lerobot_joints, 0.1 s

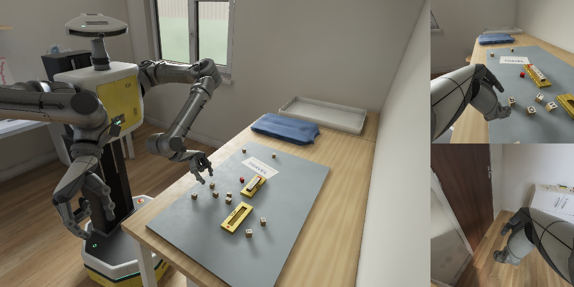R joints 125 100 -121 125 -118 92 -27, 501 -490 222, 53 -8 -85, -14 -99 0, 26, tips 14 21 134, 17 80 135, 7 47 80, -11 44 71. L joints 104 10 -101 89 -104 100 15, 548 -51 55, 55 -5 -84, -10 -100 0, 23, tips 14 -23 134, 16 -78 135, 7 -47 80, -11 -44 71. Torso joints 628. Base. Camera 863 -708 622, -34 80 -50, 91 41 2
{"right_j1.pos": 124.5, "right_j2.pos": 99.7, "right_j3.pos": -121.1, "right_j4.pos": 125.4, "right_j5.pos": -117.8, "right_j6.pos": 92.1, "right_j7.pos": -26.6, "right_grip.pos": 25, "right_thumb_x.pos": 13.8, "right_thumb_y.pos": 21.2, "right_thumb_z.pos": 133.7, "right_index_x.pos": 16.6, "right_index_y.pos": 79.8, "right_index_z.pos": 134.9, "right_middle_x.pos": 7.1, "right_middle_y.pos": 47.1, "right_middle_z.pos": 79.7, "right_ring_x.pos": -10.7, "right_ring_y.pos": 43.8, "right_ring_z.pos": 71.3, "left_j1.pos": 104.4, "left_j2.pos": 9.7, "left_j3.pos": -101.3, "left_j4.pos": 89.3, "left_j5.pos": -104.0, "left_j6.pos": 100.4, "left_j7.pos": 15.1, "left_grip.pos": 23, "left_thumb_x.pos": 14.1, "left_thumb_y.pos": -23.1, "left_thumb_z.pos": 133.9, "left_index_x.pos": 16.5, "left_index_y.pos": -78.3, "left_index_z.pos": 135.5, "left_middle_x.pos": 6.9, "left_middle_y.pos": -47.0, "left_middle_z.pos": 80.1, "left_ring_x.pos": -10.6, "left_ring_y.pos": -43.6, "left_ring_z.pos": 71.4, "t1.pos": 628.0, "forward.pos": 0.0, "left.pos": 0.0, "turn_left.pos": 0.0}

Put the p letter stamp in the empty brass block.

{"right_j1.pos": 124.5, "right_j2.pos": 99.7, "right_j3.pos": -121.1, "right_j4.pos": 125.4, "right_j5.pos": -117.8, "right_j6.pos": 92.1, "right_j7.pos": -26.6, "right_grip.pos": 25, "right_thumb_x.pos": 13.9, "right_thumb_y.pos": 21.5, "right_thumb_z.pos": 133.9, "right_index_x.pos": 16.5, "right_index_y.pos": 79.5, "right_index_z.pos": 134.9, "right_middle_x.pos": 7.1, "right_middle_y.pos": 47.2, "right_middle_z.pos": 79.8, "right_ring_x.pos": -10.7, "right_ring_y.pos": 43.8, "right_ring_z.pos": 71.4, "left_j1.pos": 103.1, "left_j2.pos": 9.0, "left_j3.pos": -102.4, "left_j4.pos": 86.1, "left_j5.pos": -105.4, "left_j6.pos": 99.0, "left_j7.pos": 13.2, "left_grip.pos": 17, "left_thumb_x.pos": 15.1, "left_thumb_y.pos": -27.0, "left_thumb_z.pos": 133.9, "left_index_x.pos": 16.5, "left_index_y.pos": -73.3, "left_index_z.pos": 135.5, "left_middle_x.pos": 6.9, "left_middle_y.pos": -46.3, "left_middle_z.pos": 80.3, "left_ring_x.pos": -11.4, "left_ring_y.pos": -43.5, "left_ring_z.pos": 71.6, "t1.pos": 628.0, "forward.pos": -0.1, "left.pos": 0.1, "turn_left.pos": 0.0}
